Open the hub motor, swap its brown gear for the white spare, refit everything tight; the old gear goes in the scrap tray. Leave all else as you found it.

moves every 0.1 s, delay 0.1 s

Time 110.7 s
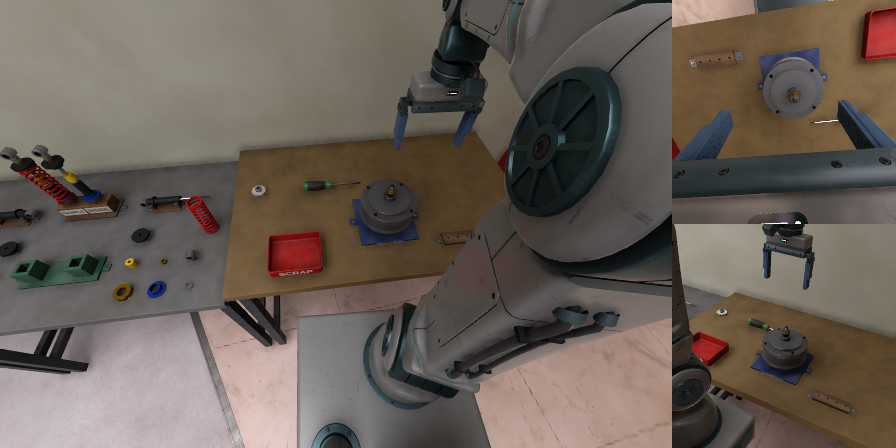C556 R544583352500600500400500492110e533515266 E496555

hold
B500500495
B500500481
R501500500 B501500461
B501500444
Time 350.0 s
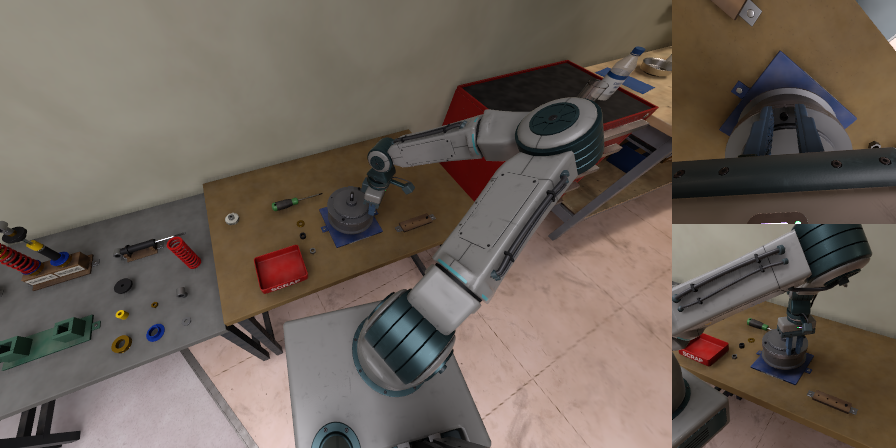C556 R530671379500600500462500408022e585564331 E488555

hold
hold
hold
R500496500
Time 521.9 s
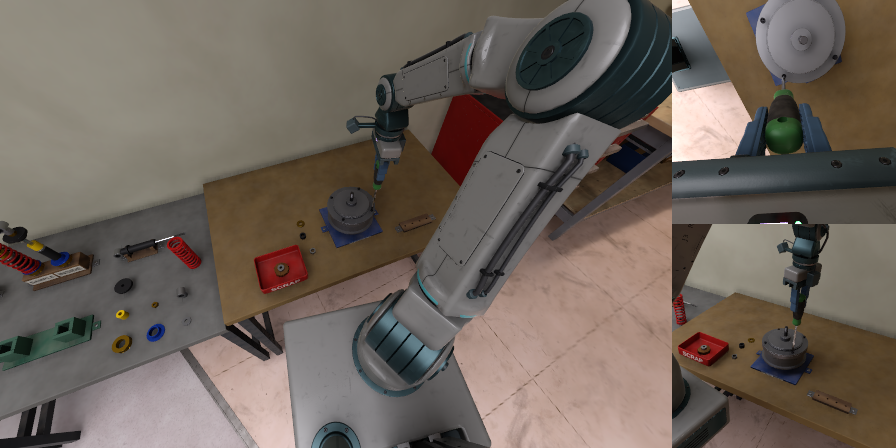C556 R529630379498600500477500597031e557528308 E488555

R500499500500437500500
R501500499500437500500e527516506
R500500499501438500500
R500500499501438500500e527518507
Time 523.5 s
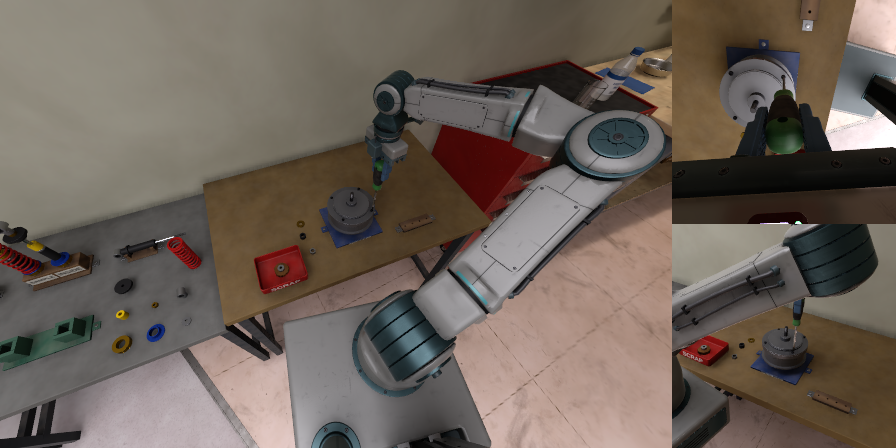C556 R530630380502600501562499422031e594563320 E488555

R501505500501463500500
R500506500500489500500
R499504499500522499500e497494499
R500503500499547499500e492483496
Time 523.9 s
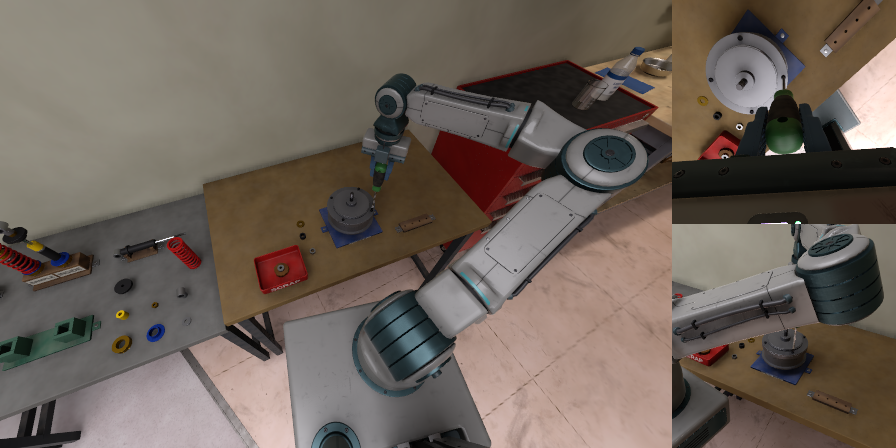C556 R530632380500600502594500465031e598571322 E488555

R500502500499560499500
R499502500499563499500e486472493
R499502499499564499500
R499502500499564499500e483473493
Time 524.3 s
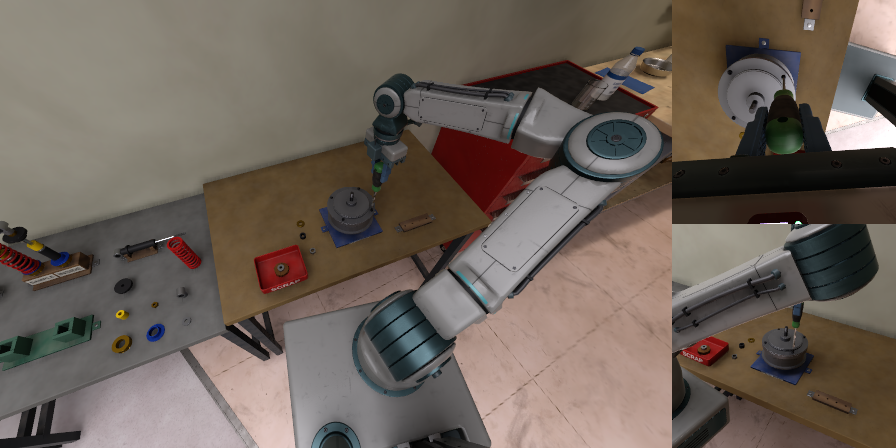C556 R530632380502600501545500410031e594562320 E488555

R499502500499564500500
R499502500499563499500e480474493
R499502500499563499500
R499502500499564499500e477475493
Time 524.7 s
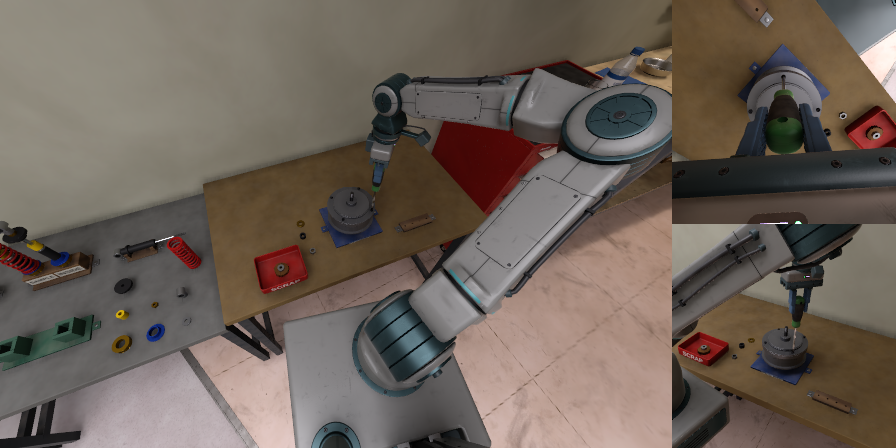C556 R529632379502600499458500409031e586551317 E488555

R499502500499564499500
R499502500499563500500e476478493
R500502501499563500500
R500502501499564500500e474480494
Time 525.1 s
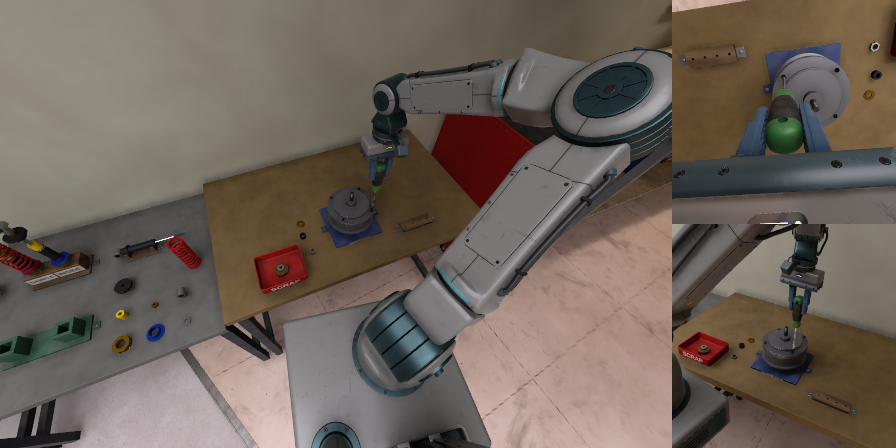C556 R529632379500600498403500476031e576541314 E488555

R499502501499564500500
R499502500499564499500e474483494
R499502500500563499500
R500502500500563500500e476487495
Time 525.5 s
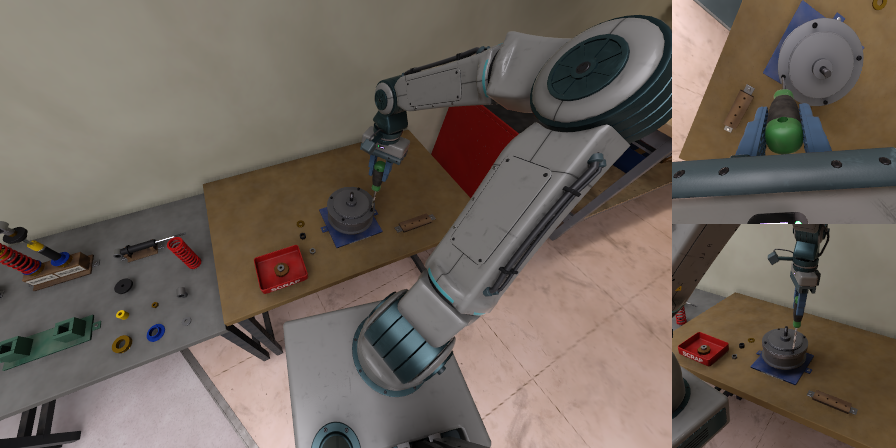C556 R529632380499600498421500561031e565533312 E488555

R501502500499564500500
R500502501499564500500
R500502500499563500500e478492497
R500502500500559500500
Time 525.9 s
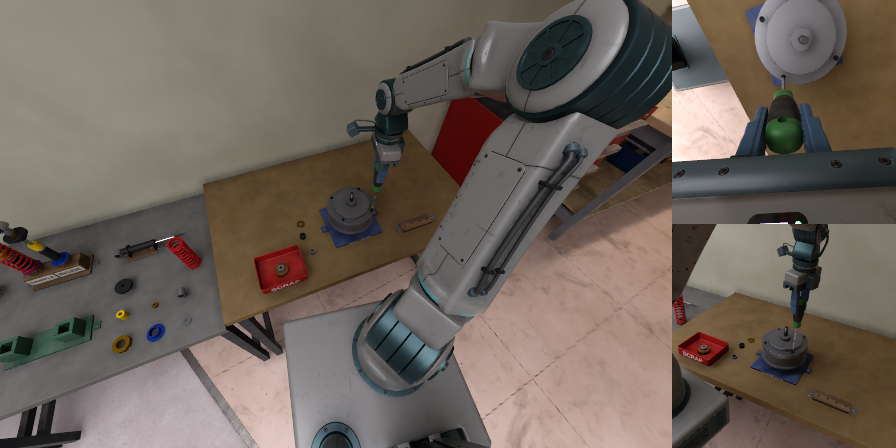C556 R529632380498600500498500600031e555528309 E488555

R500502500500539500500
R500502500500516500500
hold
hold
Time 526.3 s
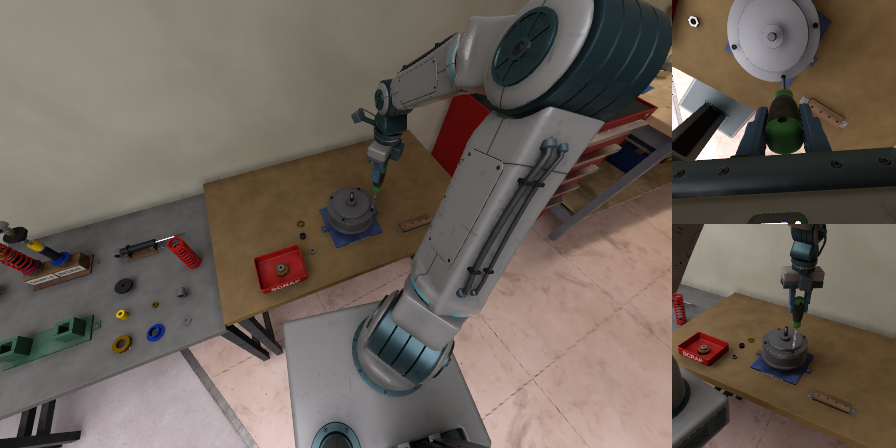C556 R529632380499600501551500586031e550526308 E488555

R500496500500476500500e510503500
R499492501500451500500
R500493500500439501500
R500498500500438501500e522509503
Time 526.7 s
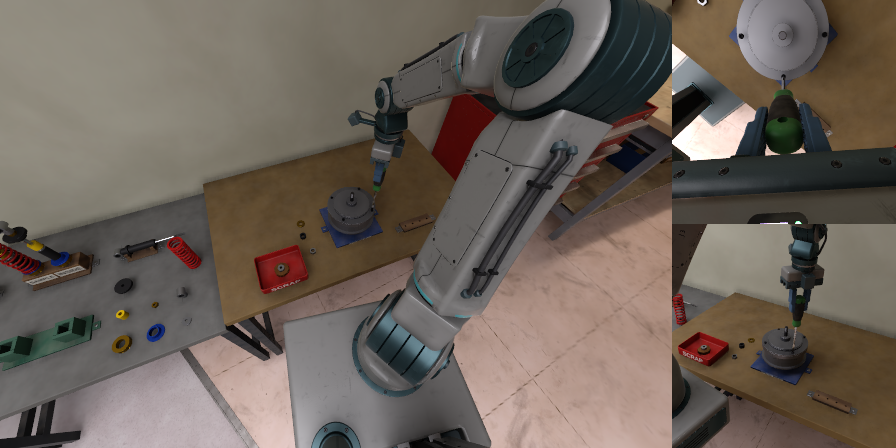C556 R529631379499600500521500598031e553527308 E488555

R499500500501437500500
R500500500501437500500e526512506
R500500499501438500500
R500500500500438500500e528516507
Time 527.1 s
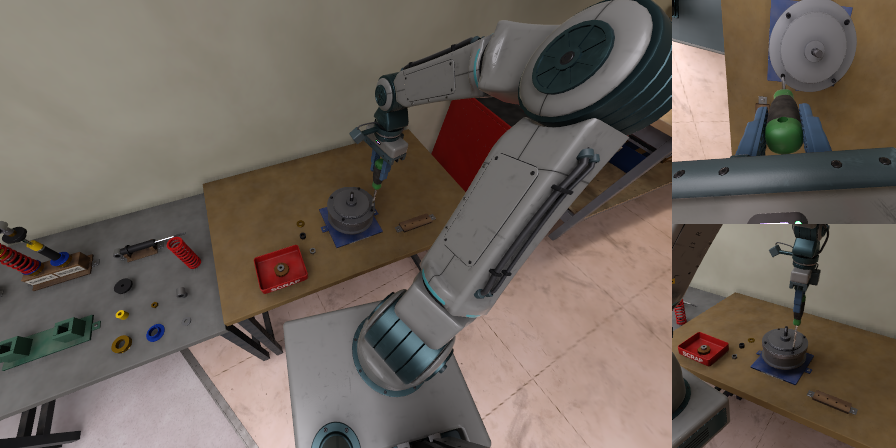C556 R529630379499600499436500577031e562530309 E488555

R500500500500438500500
R500500500500438500500e527520507
R501500499501438500500
R500500499501438500500e527522507
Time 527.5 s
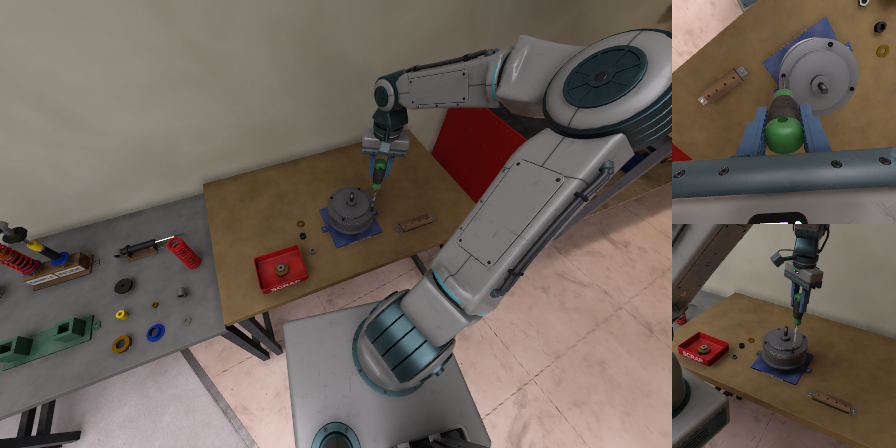C556 R529630379500600498400500499031e573537312 E488555

R501500499501438500500
R501500500500437500500e525526509
R501500500500437500500
R500500500500438500500e522527509
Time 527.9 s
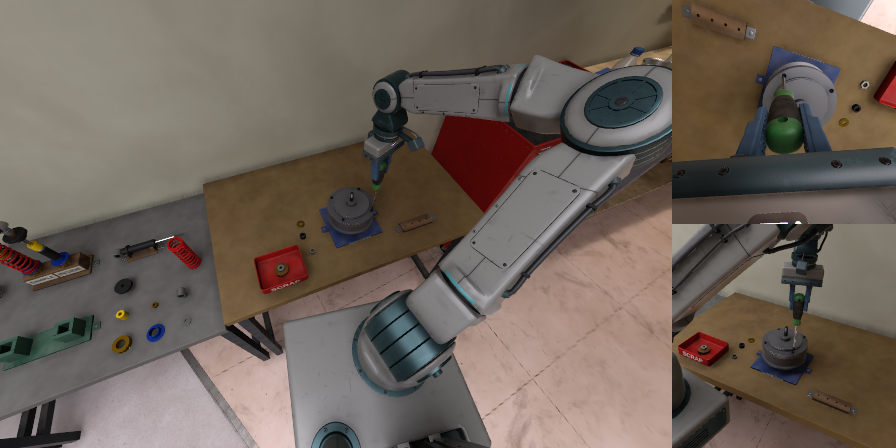C556 R530630379502600499438500422031e583547315 E488555

R501500500501438500500
R501500500501438501500e519528508
R501500500501437500500
R501501500501437500500e515529508
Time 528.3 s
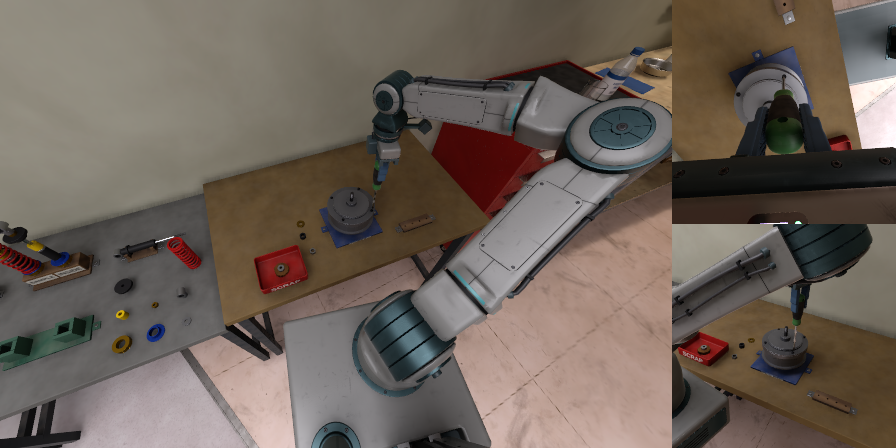C556 R530630379502600501522500402031e592558319 E488555

R500502500501438500500
R500504500500442500500e511528509
R500505500500462500500
R500506500500489500500
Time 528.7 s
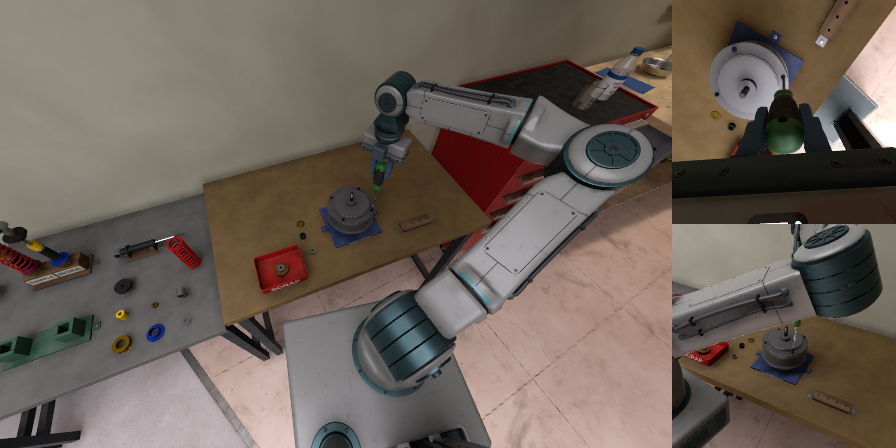C556 R530631380501600502589500455031e597569322 E488555

R500504500500522500500
R500503500499548500500e492481495
R499502500499561499500
R499502499499563499500e486474494
